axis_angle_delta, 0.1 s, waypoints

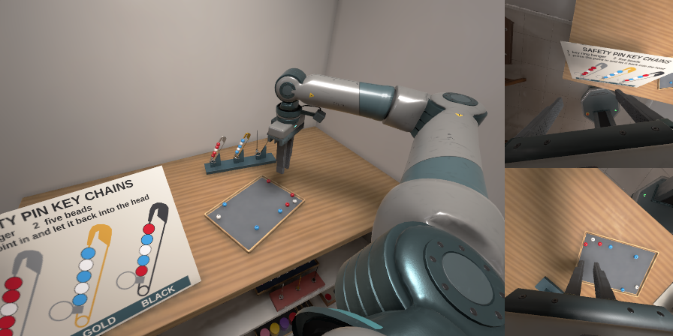R 449 -580 949, 1 -1 -100, -11 99 -1, 22. L 514 94 1172, 0 0 -100, 0 -100 0, 128. Base. Head -48 37. Camera 113 -67 1402, 54 -59 -60, -74 -67 0

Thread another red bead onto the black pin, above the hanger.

right position: -4.3 2.3 -5.0; rotation: 0.03 0.03 1.00 13.0
left position: 0.0 0.0 0.0; rotation: -0.27 -0.96 -0.04 0.1
base: 0.0 0.0 0.0
